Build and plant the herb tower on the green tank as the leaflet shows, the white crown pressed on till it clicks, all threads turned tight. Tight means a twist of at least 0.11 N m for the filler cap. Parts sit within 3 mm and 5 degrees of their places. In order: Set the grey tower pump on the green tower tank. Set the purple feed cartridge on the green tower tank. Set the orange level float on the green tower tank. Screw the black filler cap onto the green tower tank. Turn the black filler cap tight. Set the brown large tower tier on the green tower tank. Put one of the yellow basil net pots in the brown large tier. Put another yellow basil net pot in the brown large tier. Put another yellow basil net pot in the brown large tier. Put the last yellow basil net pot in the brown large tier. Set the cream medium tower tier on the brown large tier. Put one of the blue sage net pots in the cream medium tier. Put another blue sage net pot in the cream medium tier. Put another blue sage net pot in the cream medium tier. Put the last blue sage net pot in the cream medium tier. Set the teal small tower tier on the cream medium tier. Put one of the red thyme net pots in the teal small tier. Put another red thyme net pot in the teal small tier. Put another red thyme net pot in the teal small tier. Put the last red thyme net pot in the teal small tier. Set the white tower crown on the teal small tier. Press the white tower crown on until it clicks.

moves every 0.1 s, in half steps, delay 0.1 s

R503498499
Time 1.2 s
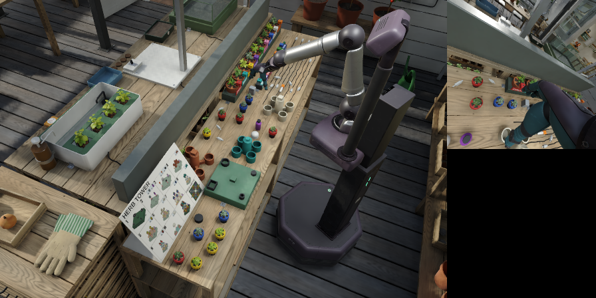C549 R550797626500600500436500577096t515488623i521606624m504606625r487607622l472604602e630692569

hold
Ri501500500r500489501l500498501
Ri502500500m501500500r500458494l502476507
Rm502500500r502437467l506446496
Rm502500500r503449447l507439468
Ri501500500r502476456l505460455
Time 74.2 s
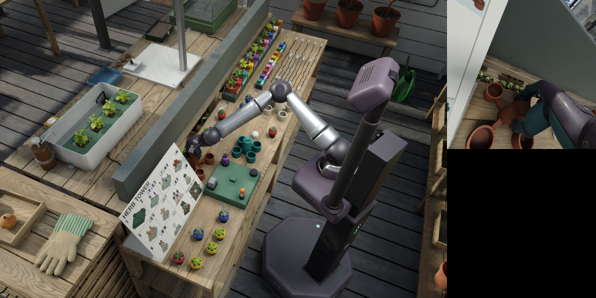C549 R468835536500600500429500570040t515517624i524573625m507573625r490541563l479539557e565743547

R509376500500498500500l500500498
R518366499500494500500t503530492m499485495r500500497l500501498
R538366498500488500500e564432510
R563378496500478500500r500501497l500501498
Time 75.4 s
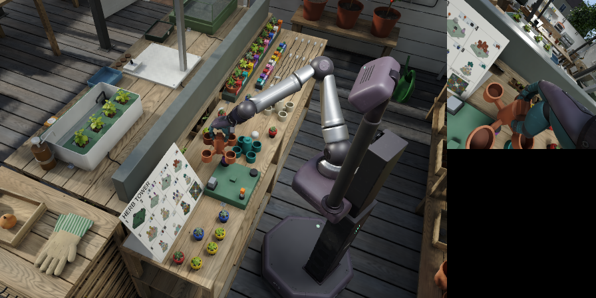C549 R503802527500600500405500531040t515517624i524572625m506572625r490542556l478542551e608718553

R573510382500452500500e528502506
R562526386500456500500
R545554413498468499500
R530576441498478499500
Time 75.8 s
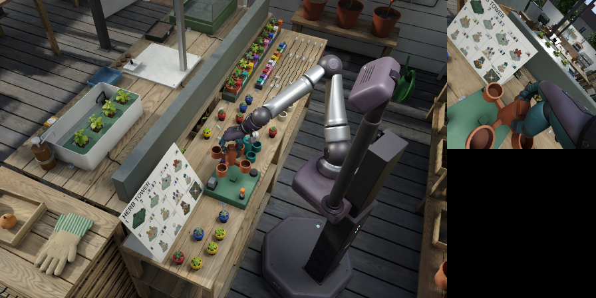C549 R514804509500600501400500506040t515517624i524572625m506572625r490542556l478542551e610718554

R516580470
R509568486
R505542494
hold
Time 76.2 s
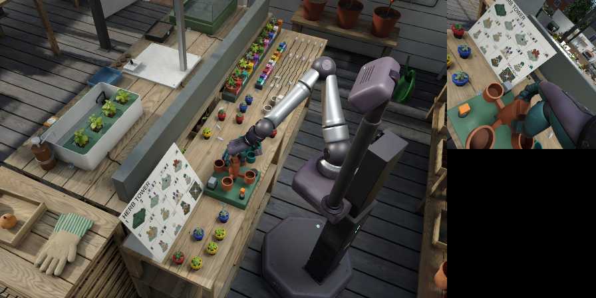C549 R516816504500600500400500499040t515517624i524572625m506572625r490542556l478542551e604722556

R503506499
hold
hold
hold
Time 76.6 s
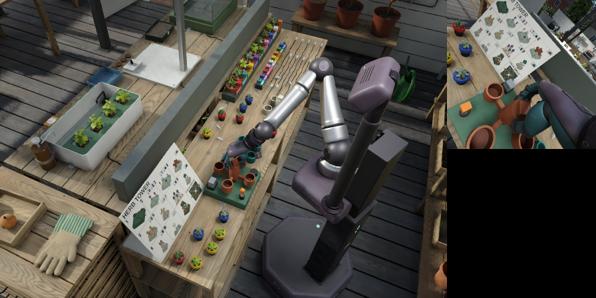C549 R516818504500600500400500499040t515517624i524572625m506572625r490542556l478542551e604723556

R500506500
R497514501
R497524501
R499530502
R502532501
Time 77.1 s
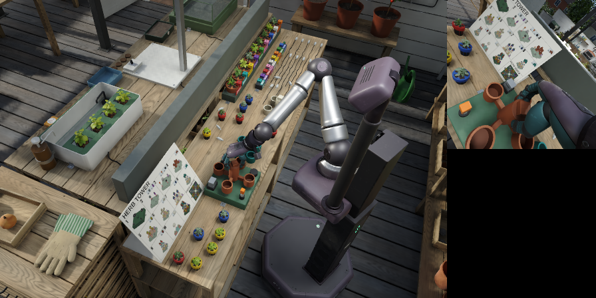C549 R516821504500600500400500499040t515517624i524572625m506572625r490542556l478542551e601725557

R503532499e482530516
R503522499
R503512499
hold
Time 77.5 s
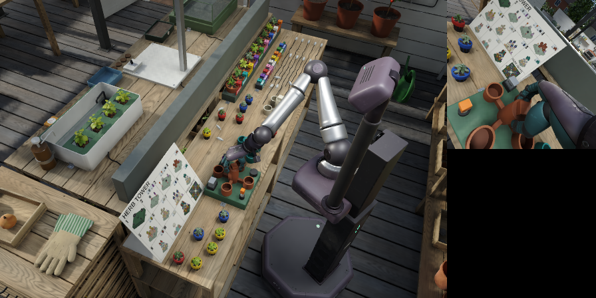C549 R515826504500600500400500499040t515517624i524572625m506572625r490542556l478542551e599729559

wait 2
R503498499500498500500t501523495i499488497m500489497r500501499
Rt500508499i500496499m500496499r500501500
R502496501t500499500i500501500m500501500r500499500
Rt500497500i500503500m500503500r500499500
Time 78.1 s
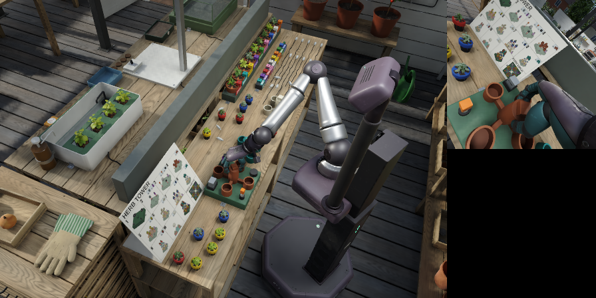C549 R516826504500600500400500498042t515516624i524573625m506572625r490543556l478542551e599729559

Rt500496500i500505500m500505500
R502494501t500487500i499517500m500517500r500500503l500498504
R503480499t500489500i500514500m500514500r500499504l500499503
R504462497t500494500i500509500r500499507l501498506
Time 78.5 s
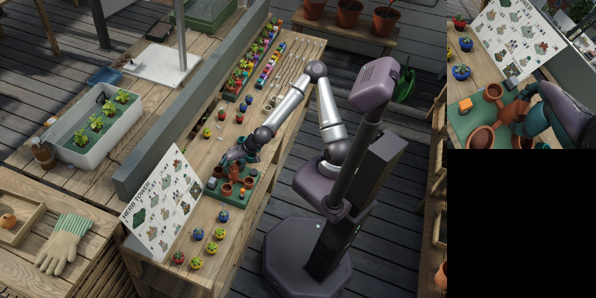C549 R516825504500600500400500498062t515507625i524584626m506584626r490541558l478540553e600728559

R500436487500498500500m500502500l501499504e523456473
R496422471500496500500r500500504l500500503e520452467
R486438436500492500500t500501500r500500502l500500502e483466466
R477468403500486500500r500500502e439486465
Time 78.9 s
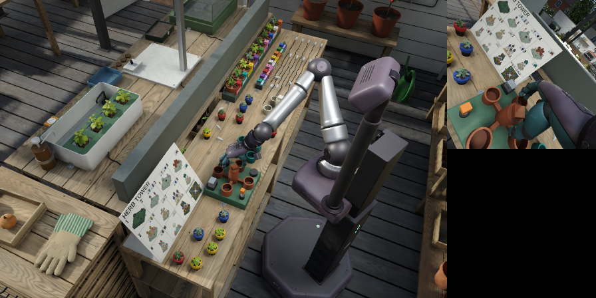C549 R515816502500600500400500497070t515504625i524589626m506589626r490540564l478540558e602721554

R471500378500482500500r500500502e401508465
R467518368500482500500l501500501e383522461
R466528365500482500500e375530455
R467530361500480500500e376536449
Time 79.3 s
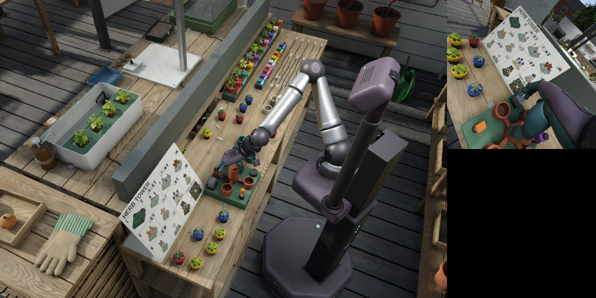C549 R510815484501600500401501489069t515505624i524589626m506589626r490540566l479539559e586723549

R467530363499480502500e379540442
R467530363499480502500e385542433
R468532364499480502500e391544427
R467532363499480502500e396548421
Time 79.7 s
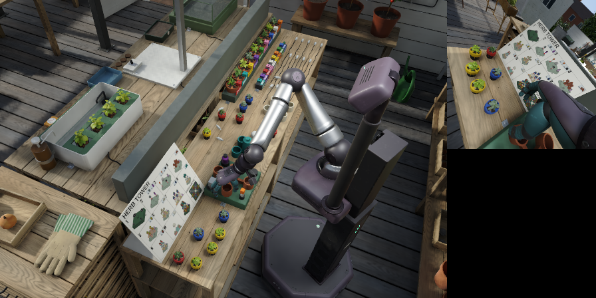C549 R504820463501600500402501478069t515505624i524589626m506589626r490540566l479539559e567729539

R467530363500480500500e403550415
R467530363500482500500e410552409
R468530364500482500500e419550405
R468532364499482502500e426554404
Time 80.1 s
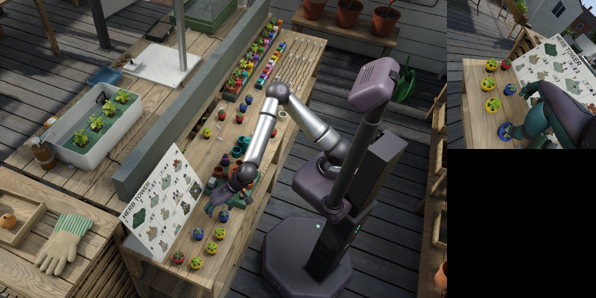C549 R498825441501600500405501468069t515505624i524589626m506589626r490540566l479539559e552737525

R470534374499482502500e436554406
R474536386499484502500e446554413
R483540419499488502500
R491542452
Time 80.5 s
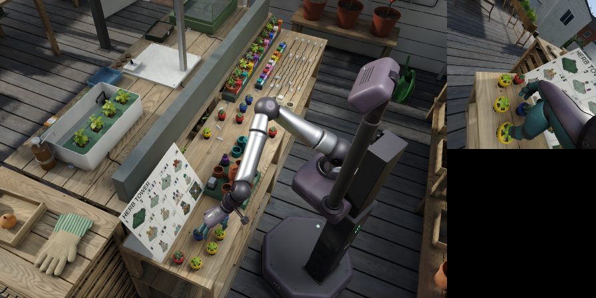C549 R493831422501600500409501459069t515505624i524589626m506589626r490540566l479539559e543745512

R499532479
R501518494
hold
hold
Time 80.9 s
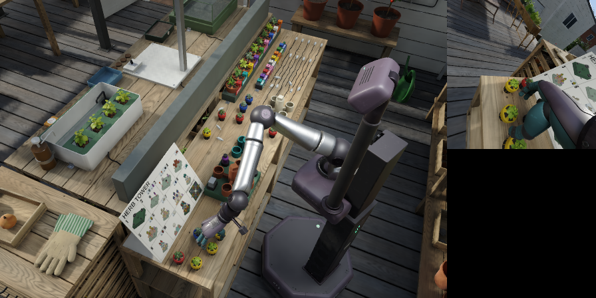C549 R492836418500600500410500457069t515505624i524589626m506589626r490540566l479539559e542748509

hold
R503512499t500504500i500496500m500495500
R502528501
R502544501t500504500m500495500
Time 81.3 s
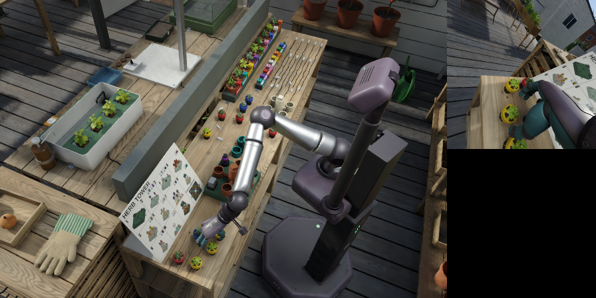C549 R492838418500600500410500457063t515507625i524586626m506585626r490540566l479539559e541749509

R502554501t500504500i500496500m500495500
R502554501t500504500i500496500m500495500
R502548501t500504500i500496500m500495500e488536492
R502532501t500504500i500495500m500495500e492528498
